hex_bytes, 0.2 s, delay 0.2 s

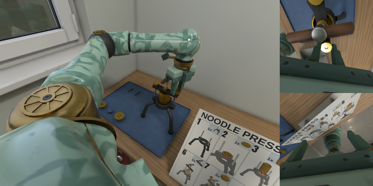R 357 228 122, 0 100 0, 50 0 -87, 110. L 161 363 446, 0 100 0, 88 0 48, 27. Base. Camera 1455, 0 64 76, 100 0 0

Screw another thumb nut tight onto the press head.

8008008008008008000008007FB8017FC802D35FF9800800800
